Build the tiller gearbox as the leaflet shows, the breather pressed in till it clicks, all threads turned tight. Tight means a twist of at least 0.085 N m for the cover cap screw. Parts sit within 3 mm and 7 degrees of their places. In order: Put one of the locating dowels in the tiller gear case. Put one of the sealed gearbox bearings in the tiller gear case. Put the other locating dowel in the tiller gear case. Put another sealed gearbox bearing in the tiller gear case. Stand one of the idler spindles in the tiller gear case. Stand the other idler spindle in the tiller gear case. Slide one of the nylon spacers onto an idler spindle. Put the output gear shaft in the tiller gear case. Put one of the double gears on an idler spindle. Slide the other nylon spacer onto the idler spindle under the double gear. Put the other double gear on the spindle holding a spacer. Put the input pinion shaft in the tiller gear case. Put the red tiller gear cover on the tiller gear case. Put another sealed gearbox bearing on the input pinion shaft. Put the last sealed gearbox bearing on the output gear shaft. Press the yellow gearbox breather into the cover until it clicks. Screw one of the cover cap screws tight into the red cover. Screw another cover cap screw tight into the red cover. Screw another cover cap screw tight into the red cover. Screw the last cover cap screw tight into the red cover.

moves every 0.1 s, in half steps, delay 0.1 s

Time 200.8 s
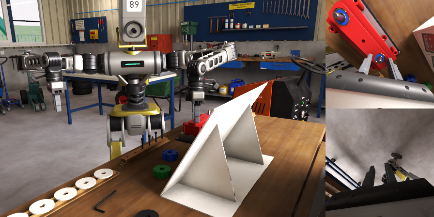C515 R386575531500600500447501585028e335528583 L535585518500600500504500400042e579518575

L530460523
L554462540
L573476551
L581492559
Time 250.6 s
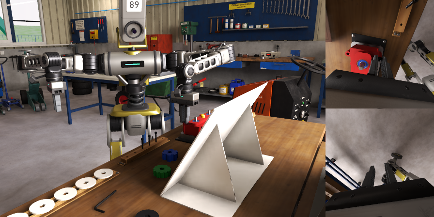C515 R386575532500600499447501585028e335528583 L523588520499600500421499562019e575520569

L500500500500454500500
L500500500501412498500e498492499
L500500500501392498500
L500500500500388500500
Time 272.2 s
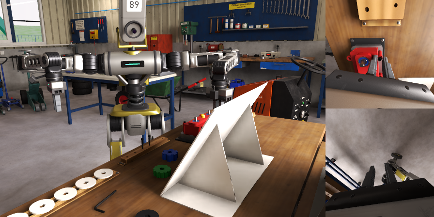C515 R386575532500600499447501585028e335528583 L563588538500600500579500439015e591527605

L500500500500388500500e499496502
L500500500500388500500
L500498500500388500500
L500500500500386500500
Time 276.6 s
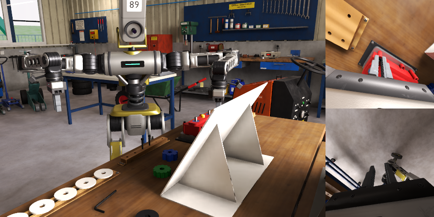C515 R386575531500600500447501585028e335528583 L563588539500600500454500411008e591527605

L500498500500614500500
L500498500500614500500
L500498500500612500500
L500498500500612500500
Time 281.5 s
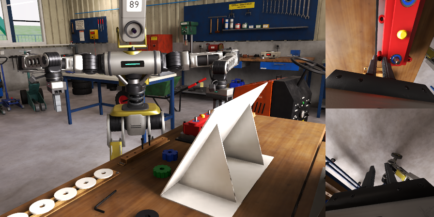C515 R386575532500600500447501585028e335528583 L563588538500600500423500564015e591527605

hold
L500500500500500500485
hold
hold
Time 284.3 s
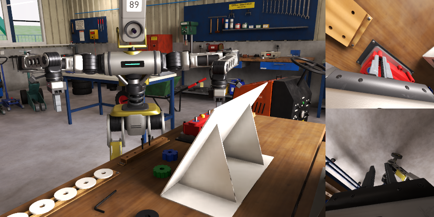C515 R386575532500600500447501585028e335528583 L563588539500600500463500407009e591527605

L500502500500614500500
L500502500500612500500
L500502500500612500500
L500502500500614500500
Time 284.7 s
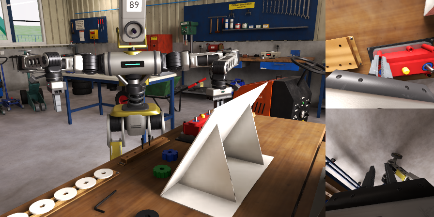C515 R386575532500600499447501585028e335528583 L563588539500600500406500465009e591527605

L500502500500614500500e499494502
L500502500500588500500
L500502500500542500500
hold
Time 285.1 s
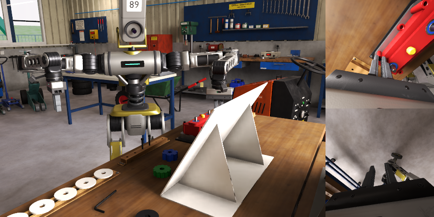C515 R386575532500600499447501585028e335528583 L563588539500600500403500525009e591527605

hold
L500502500500500500510
L500502500500500500506
hold
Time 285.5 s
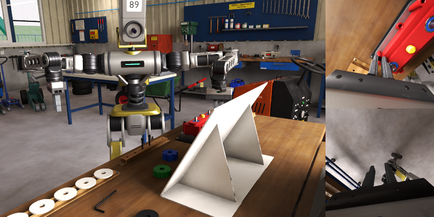C515 R386575532500600499447501585028e335528583 L563588538500600500403500525014e591527605

L500500500
L500500500500492500500
L500500500500454500500
L500500500500412500500
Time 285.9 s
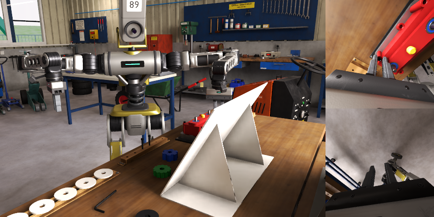C515 R386575532500600499447501585028e335528583 L563588538500600500401500512015e591527605

L500498500500392500500
L501498498500388500500
L500500500500388500500
L500500500500388500500
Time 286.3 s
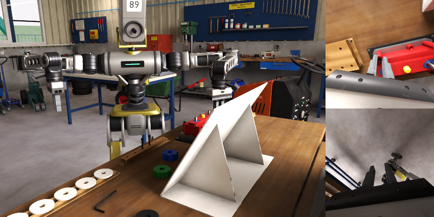C515 R386575532500600499447501585028e335528583 L563588538500600500423500436015e591527605

L500500500499386502500e498496499
L500500500499386502500
L500500500500388500500
L500502500502388501500
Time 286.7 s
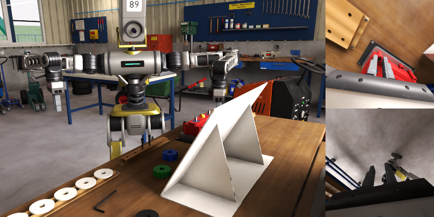C515 R386575532500600499447501585028e335528583 L563588539500600500497500400015e591527605

L500500500500386500500
L500500500500386500500
L500500500500388500500e498496499
L500500500500388500500
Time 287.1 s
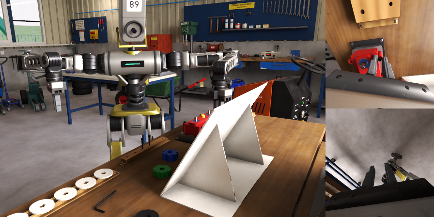C515 R386575532500600500447501585028e335528583 L563588539500600500572500431015e591527605

L498498499500388500500
L500500500500388500500
L500500500500386500500
L500500500500386500500e498494499
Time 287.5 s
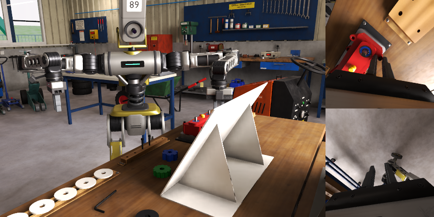C515 R386575532500600499447501585028e335528583 L563588538500600500600500507015e591528605

L500500500500388500500
L500500500500388500500
L500502500502386501500
L500500500502386501500
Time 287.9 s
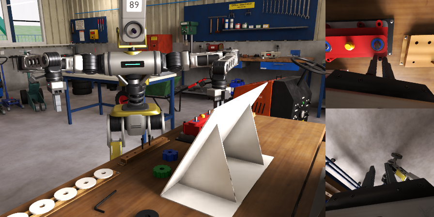C515 R386575532500600499447501585028e335528583 L563588538500600500562500579015e591527605

L500500500500388500500
L500500500500388500500e499496502
L500500500500388500500
L500498500500388500500
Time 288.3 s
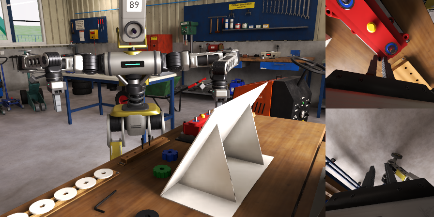C515 R386575532500600499447501585028e335528583 L563588538500600500483500599015e591527605

L500500500500386500500
L500500500502394501500
L500500500502434501500
L500500500500476500500
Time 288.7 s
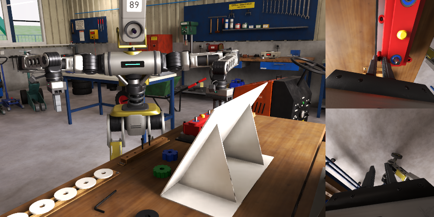C515 R386575531500600499447501585028e335528583 L563588538500600500424499565015e591527605

hold
L500500500500500500485
hold
hold
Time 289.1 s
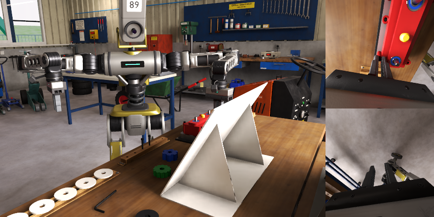C515 R386575532500600499447501585028e335528583 L563588538500600500422500563008e591527605

hold
L500500500500508500500
L500500500500546500500e499492502
L500500500500588500500
L500500500500610500500
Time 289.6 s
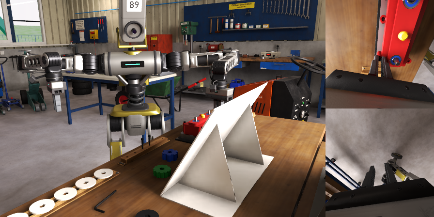C515 R386575532500600499447501585028e335528583 L563588538500600500447500585008e591526605

L500500500500612500500
L500500500500612500500
L501500498498612499500
L501500498498614499500
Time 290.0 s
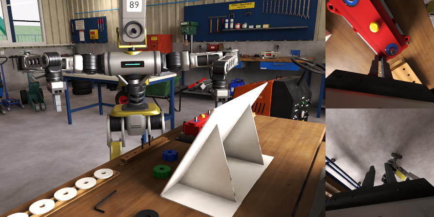C515 R386575532500600499447501585028e335528583 L563588539500600500517500598008e591527605

L501500498500614500500e500498500
L501500498500612500500
L501500498500612500500
L501500498497614501500
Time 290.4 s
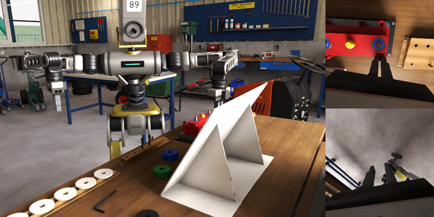C515 R386575532500600499447501585028e335528583 L563588539500600501585500553008e591527604

L501500498497614501500e499496504
L501500498498612499500
L501500498500612500500
L501500498500612500500
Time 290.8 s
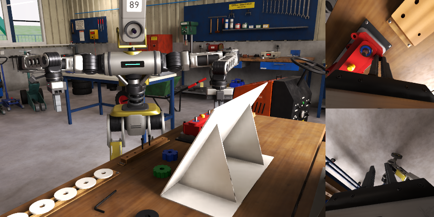C515 R386575532500600499447501585028e335528583 L563588539500600500596500473008e591527605

L501500498500614500500
L501500498498614499500
L501500498497612501500e499498502
L499500497500612500500
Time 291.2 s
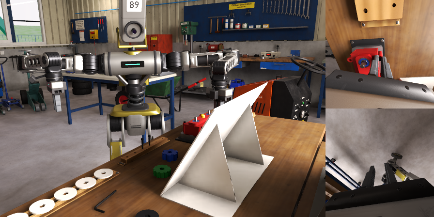C515 R386575532500600499447501585028e335528583 L563588539500600500544500410008e591527605

L498500499500612500500
L500500500500614500500
L500500500500614500500
L500500500500614500500
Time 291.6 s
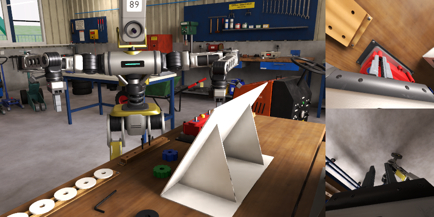C515 R386575532500600499447501585028e335528583 L563588539500600500463500407008e591527605

L498500499500614500500e498494499
L500500500500614500500
L500500500500614500500
L500500500500614500500
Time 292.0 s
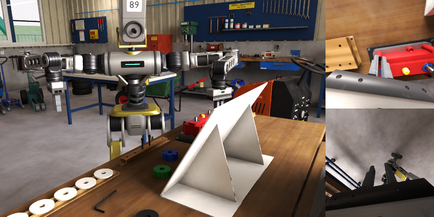C515 R386575532500600499447501585028e335528583 L563588538500600500406500465009e591527605

L500500500500606500500
L500500500500566500500
L500500500500526500500
hold
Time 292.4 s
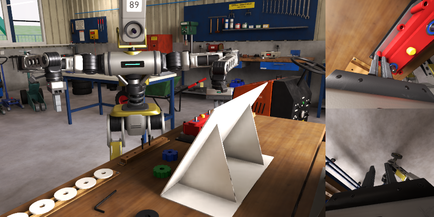C515 R386575532500600499447501585028e335528583 L563588538500600500403500524009e591528605

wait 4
L500502500
hold
hold
L500502500500500500510
L500502500500500500506
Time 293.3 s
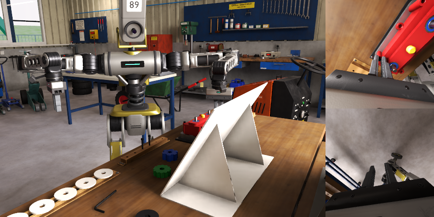C515 R386575532500600499447501585028e335528583 L563588538500600500403500526019e591528605

hold
hold
L500500500500474500500
L500500500500430500500
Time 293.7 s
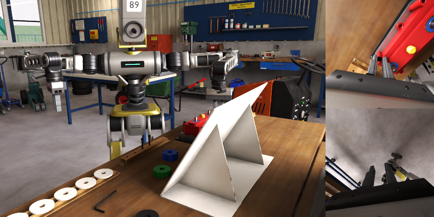C515 R386575532500600499447501585028e335528583 L563589538500600500402500519014e591528605

L500500500500400500500e499494502
L500500500500390500500
L500500500500388500500
L500500500502386501500
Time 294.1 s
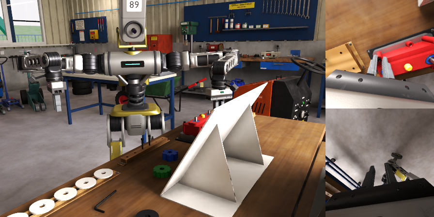C515 R386575531500600499447501585028e335528583 L563589538500600500417500444014e591527605

L500500500500386500500
L500500500500388500500
L500500500500388500500e499496502
L500500500499388502500
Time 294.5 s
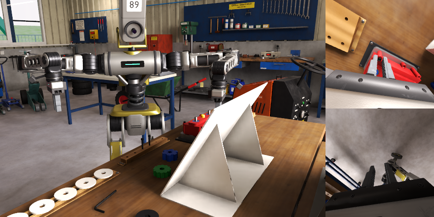C515 R386575532500600500447501585028e335528583 L563589538500600500486500401014e591527604

L500490500500412500500
L499472502500456500500
L486452491500484500509
L464438477500488500500
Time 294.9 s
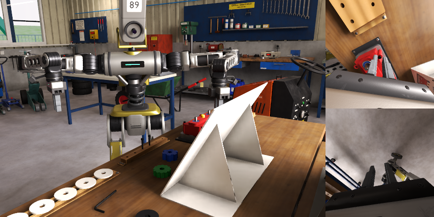C515 R386575532500600499447501585028e335528583 L562583538500600500527500404024e591526604

L438448459500482500500e482456436
L419472446500476500500e472448418
L409490440500472500500
L407498439500470500500
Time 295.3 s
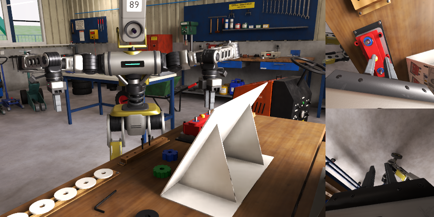C515 R386575532500600499447501585028e335528583 L546575527500600500543500410023e585516588

L405498439500470500500
L405498439499470502500
L404498441499470502500e433476419
L407496439499470502500e426478423
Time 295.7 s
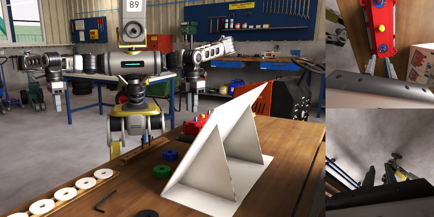C515 R386575532500600499447501585028e335528583 L525575514500600501562501422023e572511568

L407496439498470499500
L407498439498472499500
L405498439500472500500
L407496439499470502500
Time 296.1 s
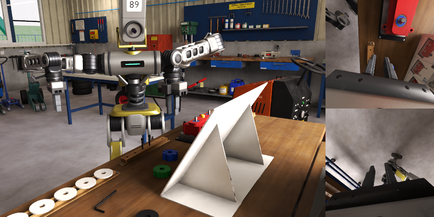C515 R386575532500600499447501585028e335528583 L505574501500600501578500437023e553509553

L412506443497472501500
L423524449498476499500
L443538463500482500500
L473544480
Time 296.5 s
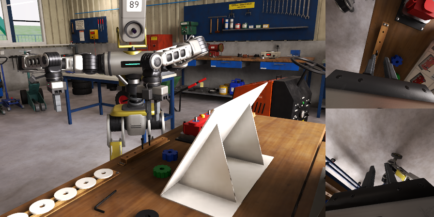C515 R386575531500600499447501585028e335528583 L488579490500600501588501452023e535513544

L494536494
L501522498497500501500
hold
L503502499
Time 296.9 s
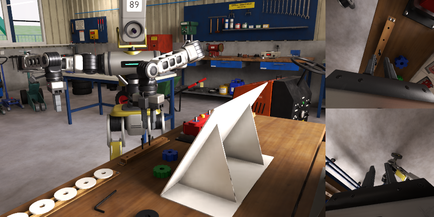C515 R386575532500600499447501585028e335528583 L487584490499600500588501453023e534516543

hold
hold
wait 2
L499514502501498498500
L499530502
